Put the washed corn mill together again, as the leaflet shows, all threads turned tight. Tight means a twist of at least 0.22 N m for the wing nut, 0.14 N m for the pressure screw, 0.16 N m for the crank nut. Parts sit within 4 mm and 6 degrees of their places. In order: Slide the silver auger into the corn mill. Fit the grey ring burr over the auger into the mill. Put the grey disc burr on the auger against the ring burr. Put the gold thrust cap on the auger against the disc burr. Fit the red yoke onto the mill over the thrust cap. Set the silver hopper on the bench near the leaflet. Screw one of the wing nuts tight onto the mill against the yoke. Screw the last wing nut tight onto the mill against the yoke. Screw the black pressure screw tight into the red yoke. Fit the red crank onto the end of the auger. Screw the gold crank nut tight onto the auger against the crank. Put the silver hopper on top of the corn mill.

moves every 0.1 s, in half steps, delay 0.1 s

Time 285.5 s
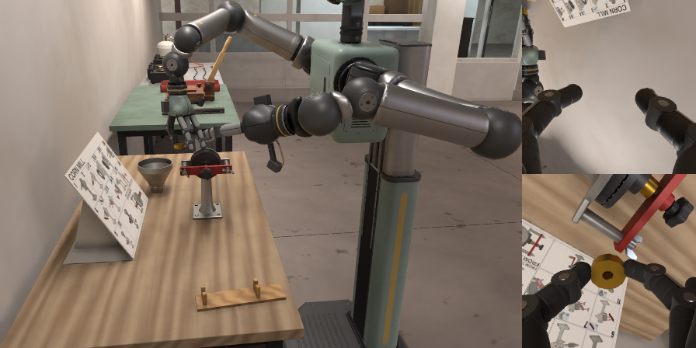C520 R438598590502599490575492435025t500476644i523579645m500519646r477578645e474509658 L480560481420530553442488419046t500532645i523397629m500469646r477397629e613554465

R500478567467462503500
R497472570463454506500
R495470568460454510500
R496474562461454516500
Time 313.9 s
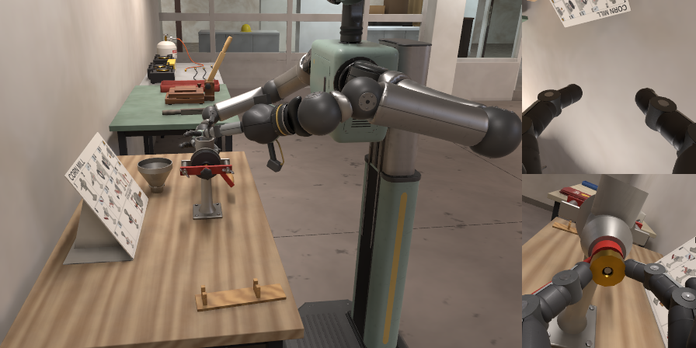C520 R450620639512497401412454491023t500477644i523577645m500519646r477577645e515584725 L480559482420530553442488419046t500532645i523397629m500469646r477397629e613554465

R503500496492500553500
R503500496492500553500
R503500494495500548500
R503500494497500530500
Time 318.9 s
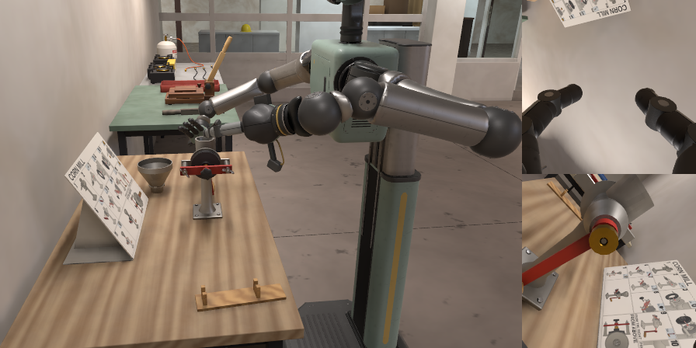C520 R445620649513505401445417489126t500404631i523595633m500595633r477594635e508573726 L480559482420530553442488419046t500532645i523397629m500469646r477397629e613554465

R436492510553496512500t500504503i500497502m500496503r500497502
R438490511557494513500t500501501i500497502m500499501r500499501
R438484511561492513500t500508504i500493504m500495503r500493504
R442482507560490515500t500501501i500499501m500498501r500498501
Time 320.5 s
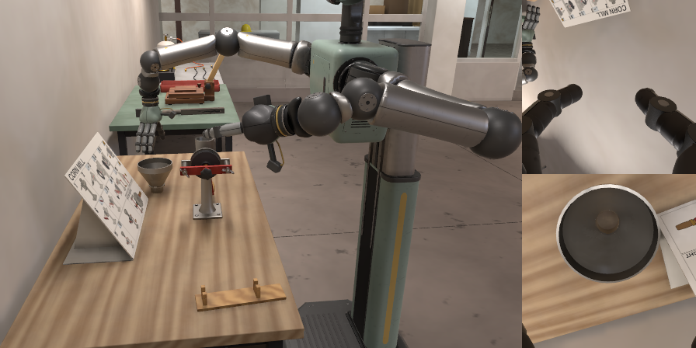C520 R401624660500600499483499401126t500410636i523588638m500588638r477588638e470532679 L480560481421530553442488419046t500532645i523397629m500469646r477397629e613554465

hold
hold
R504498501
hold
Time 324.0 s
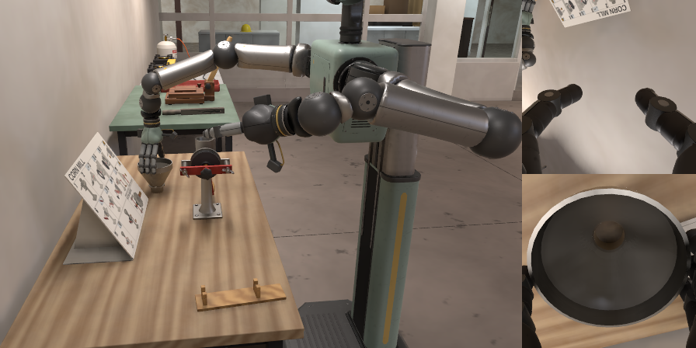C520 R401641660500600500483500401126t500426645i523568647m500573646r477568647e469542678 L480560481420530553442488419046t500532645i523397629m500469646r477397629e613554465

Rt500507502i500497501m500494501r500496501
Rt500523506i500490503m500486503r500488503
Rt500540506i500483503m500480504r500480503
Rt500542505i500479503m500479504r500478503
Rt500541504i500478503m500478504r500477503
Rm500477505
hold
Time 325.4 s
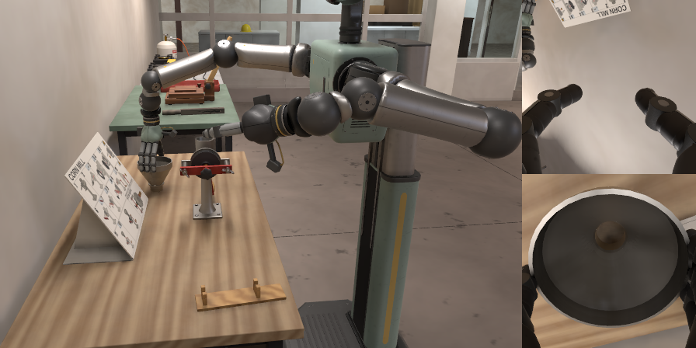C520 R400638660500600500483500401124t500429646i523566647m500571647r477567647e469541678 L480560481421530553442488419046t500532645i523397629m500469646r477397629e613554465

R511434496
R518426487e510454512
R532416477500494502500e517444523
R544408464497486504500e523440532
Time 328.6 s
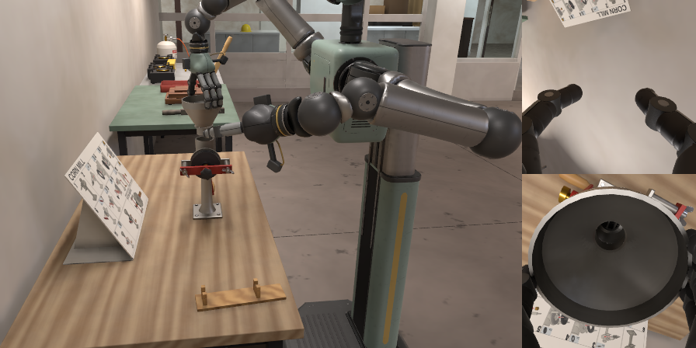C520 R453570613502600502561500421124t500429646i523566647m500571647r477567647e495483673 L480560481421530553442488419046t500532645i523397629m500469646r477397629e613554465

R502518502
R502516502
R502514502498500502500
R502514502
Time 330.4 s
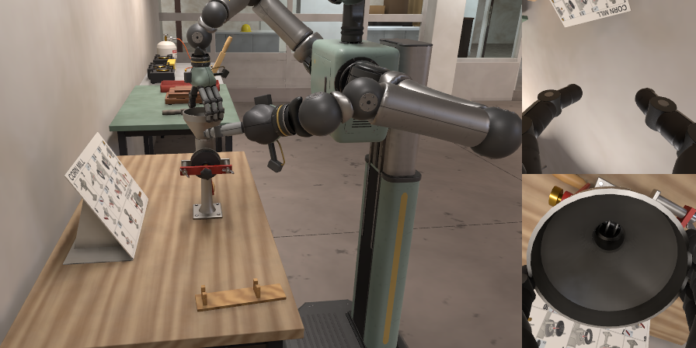C520 R453580613501600501561500421126t500428645i523566647m500571646r477567647e491488675 L480560481420530553442488419046t500532645i523397629m500469646r477397629e612554465

Rr500501500
Rt500500501i500500501m500500501
Rt500498501i500502501m500502500r500503500
Rt500495499i500508499m500506498r500507499
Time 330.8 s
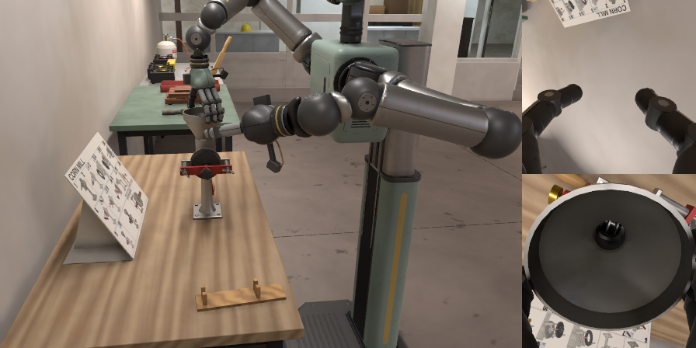C520 R453581612501600501561500421126t500425644i523569647m500574646r477569647e490489675 L480560481421530553442488419046t500532645i523397629m500469646r477397629e612554465

Rt500491496i500512496m500510495r500510497
Rt500489493i500512494m500511493r500511495
Rt500492495i500507496m500506496
Rt500497498m500501499
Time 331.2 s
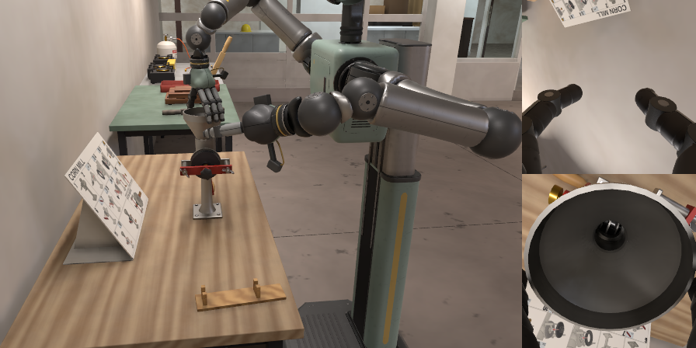C520 R453581612501600501561500421126t500417641i523581643m500584641r477580643e490489675 L480560481420530553442488419046t500532645i523397629m500469646r477397629e613554465

Ri500501499
hold
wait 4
R502484502
R502466502
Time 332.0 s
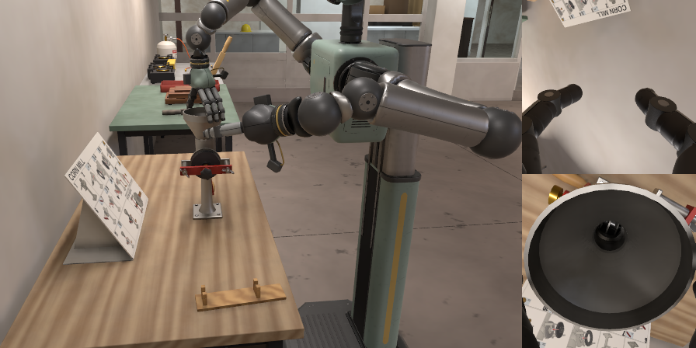C520 R453581612501600501561500421126t500415640i523583641m500583641r477583642e490489675 L480560481420530553442488419046t500532645i523397629m500469646r477397629e613554465

R502454502e520476491
R505450507e524474492
R509456520
R514466541
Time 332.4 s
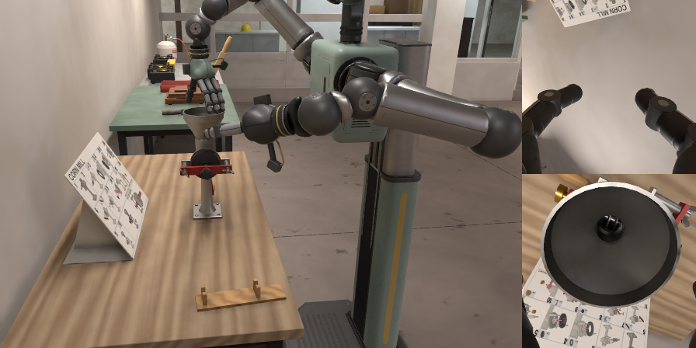C520 R453573613501600501561500421126t500415640i523583641m500583641r477583642e494484675 L480560481421530553442488419046t500532645i523397629m500469646r477397629e613554465

R524472568
R532476592
R534476605e550496579
R533474610e557498578
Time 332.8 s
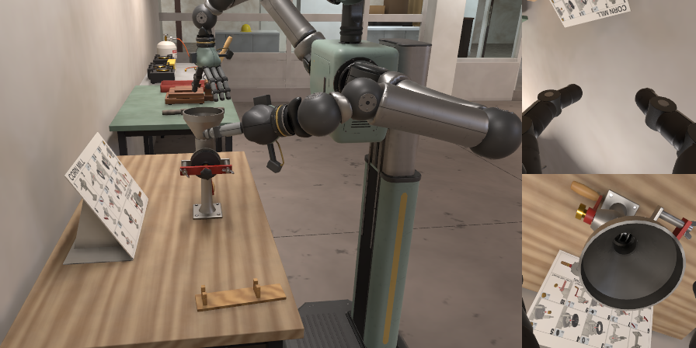C520 R458566626501600501561500421126t500415640i523583641m500583641r477583642e502483687 L480560481421530553442488419046t500532645i523397629m500469646r477397629e613554465

R529480600e550506569
R524488583e540510555
R517492561
R510494540
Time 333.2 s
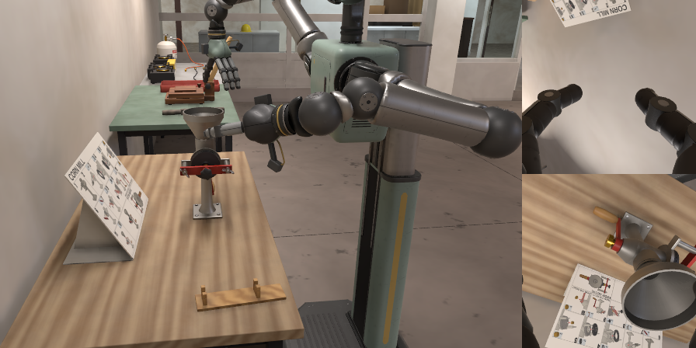C520 R464562647501600500561500421126t500415640i523583641m500583641r477583642e513484703 L480559482420530553442488419046t500532645i523397629m500469646r477397629e613554465

R505496521
hold
hold
hold
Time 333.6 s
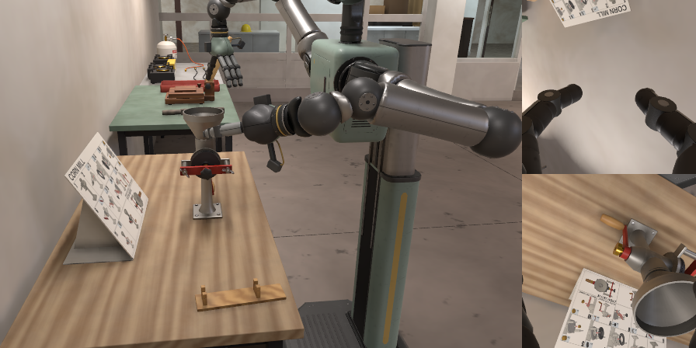C520 R465561652501600501561500421126t500415640i523583641m500583641r477583642e516485706 L480560481421530553442488419046t500532645i523397629m500469646r477397629e613554465

hold
hold
hold
hold
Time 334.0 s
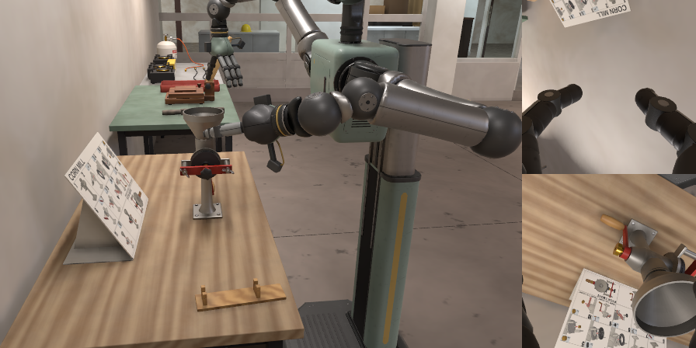C520 R465561652501600501561500421126t500415640i523583641m500583641r477583642e516485706 L480560481421530553442488419046t500532645i523397629m500469646r477397629e613554465

hold
hold
hold
hold
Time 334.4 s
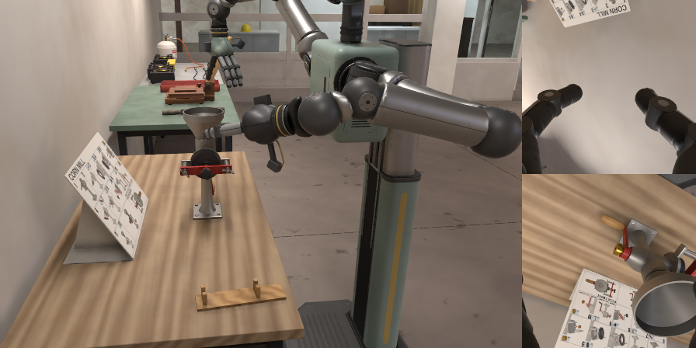C520 R465561652501600501561500421126t500415640i523583641m500583641r477583642e516485706 L480560481420530553442488419046t500532645i523397629m500469646r477397629e613554465

done
